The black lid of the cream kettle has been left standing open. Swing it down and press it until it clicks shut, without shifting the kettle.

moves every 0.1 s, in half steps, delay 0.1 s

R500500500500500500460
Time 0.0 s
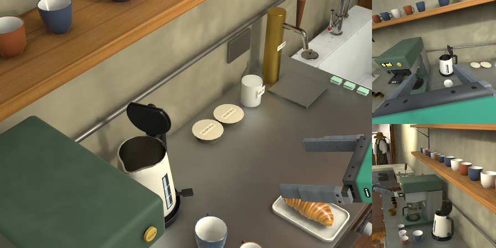C541 R541662407420541544548498588110e673663334

R494506513499502498460
R485514535497504497460
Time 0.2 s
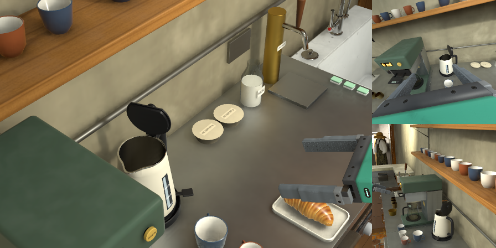C541 R541662407420541544548498588110e673663334

R473524559496506495500
R466530575496508495460
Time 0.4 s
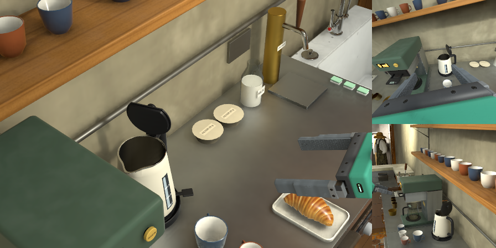C541 R539663412422543545549498587100e669660332

R461534585493508494460
R458536593493510494460
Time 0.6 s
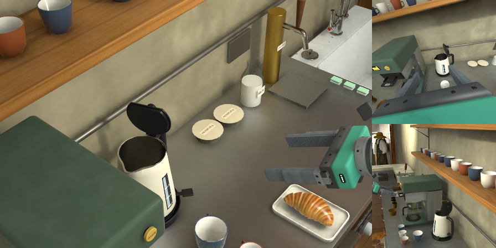C541 R535667420424546547552498586082e662656333

R455536596495510493460
R456536595496510495460
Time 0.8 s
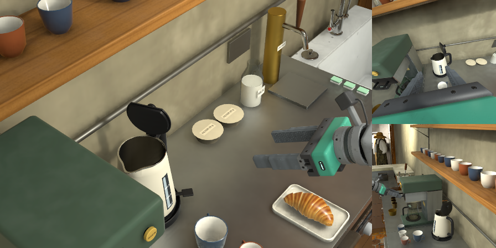C541 R531671430427549548555499584064e653651336

R456534595496510495460
R455536596496510495460
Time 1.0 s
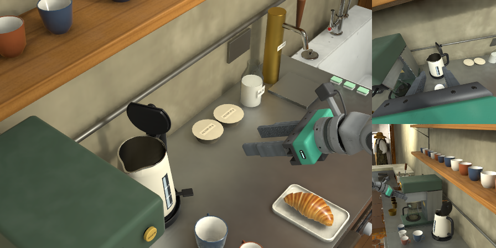C541 R526675440430552549557500582046e645647342

R452532595496508495460
R451532593496508495500
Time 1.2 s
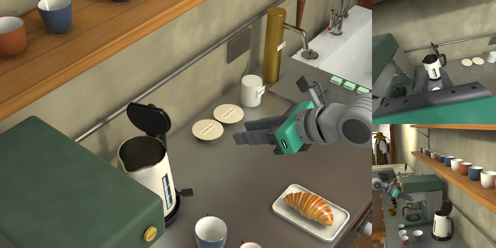C541 R522678450433554550560500580028e637644349

R449532593497508497500
R449530592497506497500
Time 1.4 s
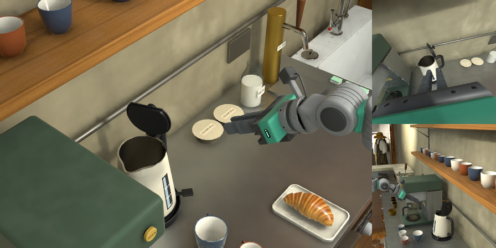C541 R517682459435557551562500578010e629643357

R447528592499506496500
R445526593499506496500
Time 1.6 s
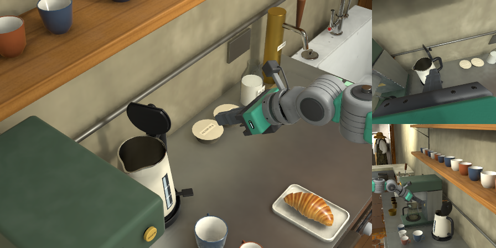C541 R511685469437559551563500577000e621644366

R445524589499506498500
R447520582500504500500
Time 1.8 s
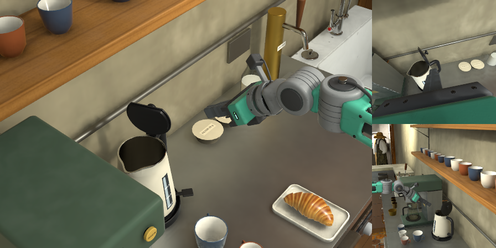C541 R506688479439560552565500576000e613646374

R452514567500502500500
R458510554500502500500
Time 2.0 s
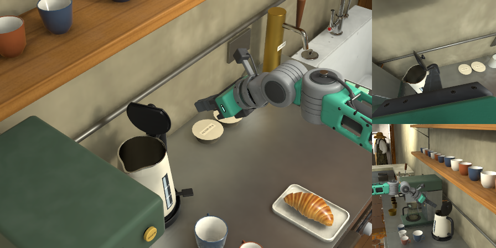C541 R501690487440561552566500575000e607649382

R472504534
R486500514
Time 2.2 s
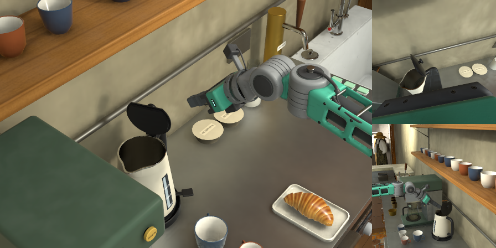C541 R497691493441562552566500575000e601653388

hold
hold
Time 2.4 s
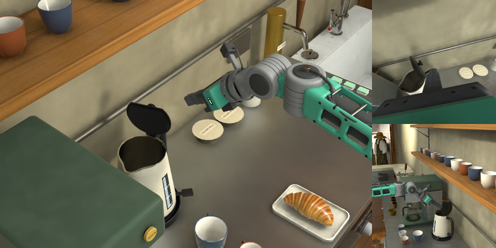C541 R496691493441561553567500575000e600654390

R496500501
R481504513
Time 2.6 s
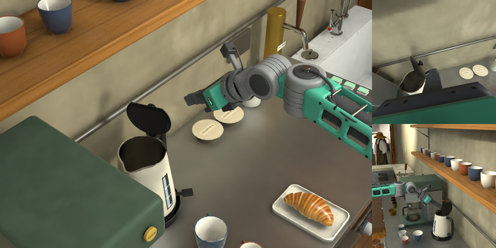C541 R496691493441561553567500575000e600654390

R464510528
R442520545
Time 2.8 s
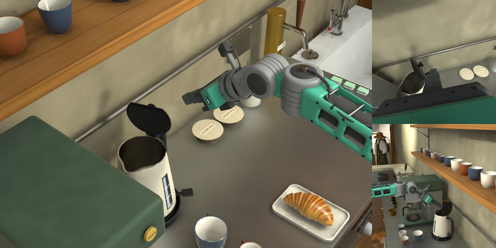C541 R494691495441561553567500575000e599655391

R429524550
R420526543
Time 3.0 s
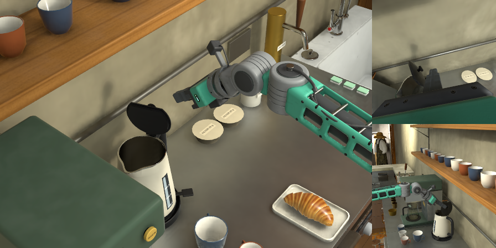C541 R487694500441561553567500575000e593660396

R418526526
R432516489503498501500
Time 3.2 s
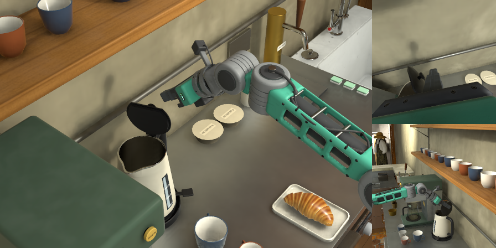C541 R479697504441561552567500575000e586669402

R450500452503496501500
R466486427501494502500
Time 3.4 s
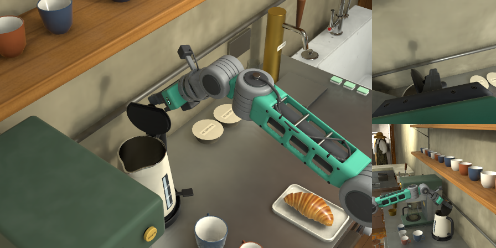C541 R472698502441561552566500575000e580677405

R471494421500492500500
R472510425500490500500
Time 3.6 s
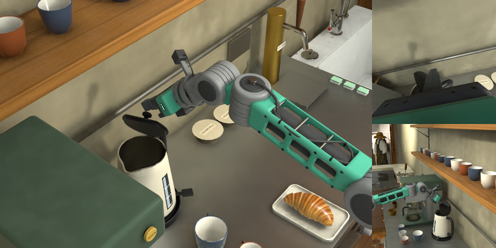C541 R469697494439561551564500577000e580674401

R476522430500490500500
R480536441499492498500
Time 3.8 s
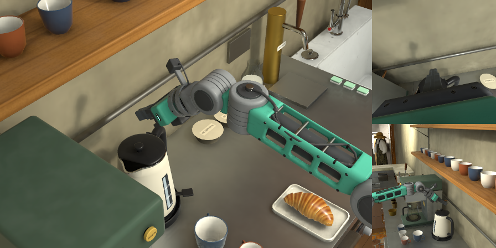C541 R466699487437561549561500579000e581669397

R485544454
R490546474
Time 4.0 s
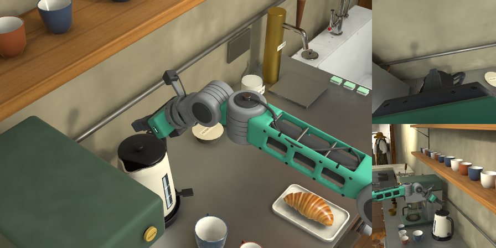C541 R464703481437561547559499581000e582667394

R497540486
R500536496498498501500
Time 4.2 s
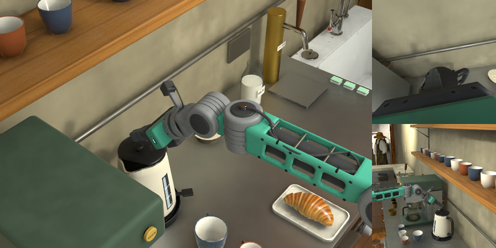C541 R463707478437561547559499581000e582666392

R499528498
R502522499
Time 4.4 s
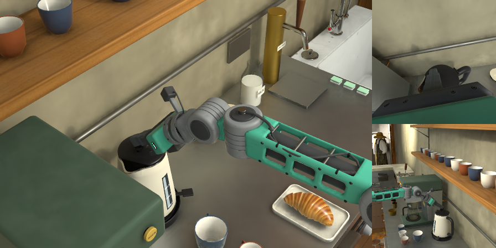C541 R463709478436561547559500581000e582666392

hold
hold
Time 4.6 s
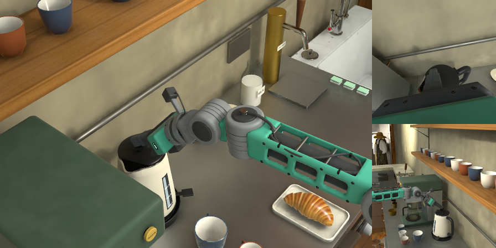C541 R463709478435560547558500581000e583666392

hold
R499498503
R500474500499500496540
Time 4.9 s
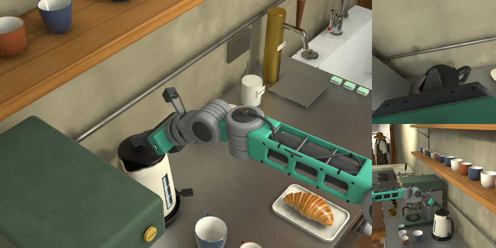C541 R463709478435560547558500581000e583666391

R509446495499500498540
R525428482499500498540
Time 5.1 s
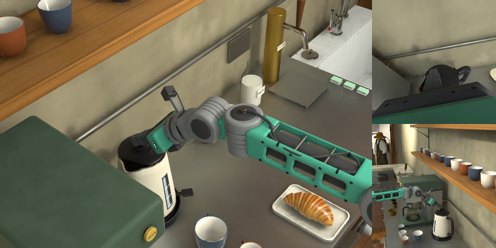C541 R463708478436561546558500581000e582666392

R546432470499502498540
R559448459497500497540
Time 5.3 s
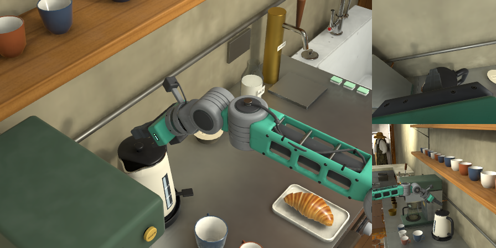C541 R465700476436561546558500581000e584663390

R570456448497500497540
R574464447496500495540
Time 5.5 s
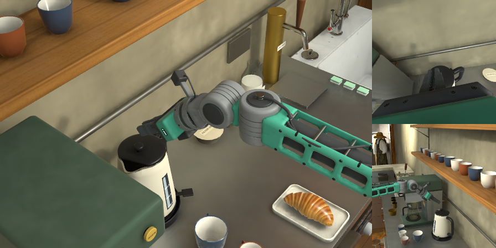C541 R471695472436562546559500581013e590658386

R572476448496500495540
R568482453498500494540
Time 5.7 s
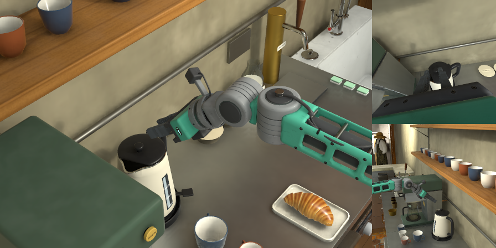C541 R479691467437563545559500581031e597652381

R558486461499500496540
R542490469497500497540
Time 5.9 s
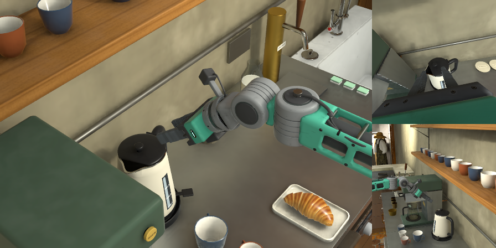C541 R486689462438564545559500581049e604649376

R523498483497500497540
R509500495499500498540
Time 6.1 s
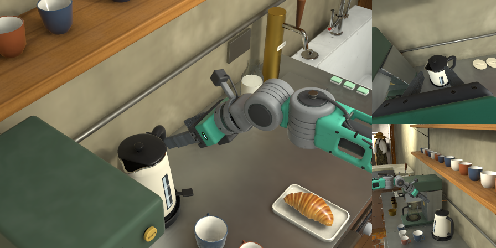C541 R491687458438565545559500581067e608647373

R502500499499500498534
R500500500
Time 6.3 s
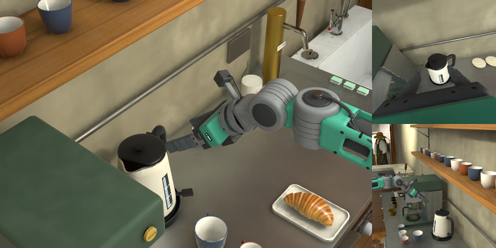C541 R492687457438565544559500581085e609646372

hold
hold
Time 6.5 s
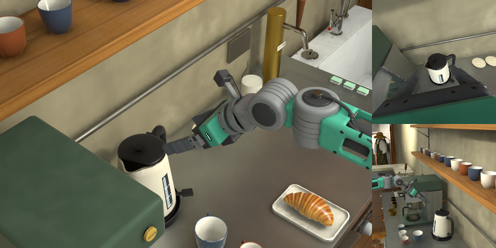C541 R492687457439566544559500581103e609646372

hold
hold
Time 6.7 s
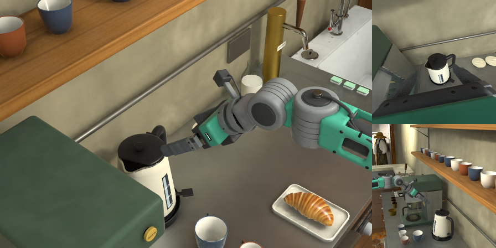C541 R492687457439566544559500581110e609646373

hold
hold
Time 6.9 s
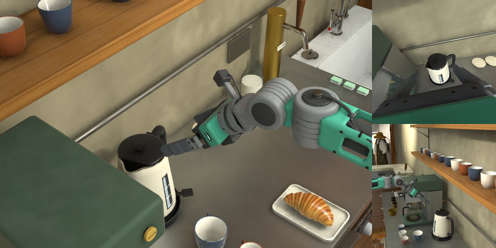C541 R492687457439566544559500581110e609646373

hold
hold
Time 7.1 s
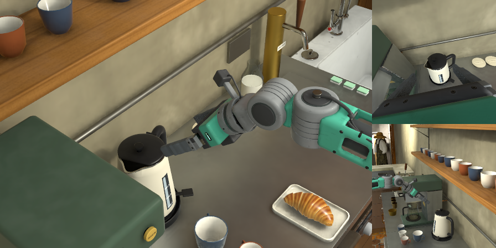C541 R492687457439566544559500581110e609646373

hold
hold
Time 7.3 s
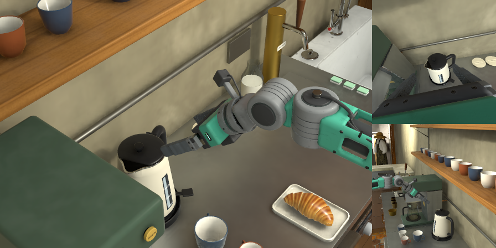C541 R492687457439566544559500581110e609646373

hold
hold
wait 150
done
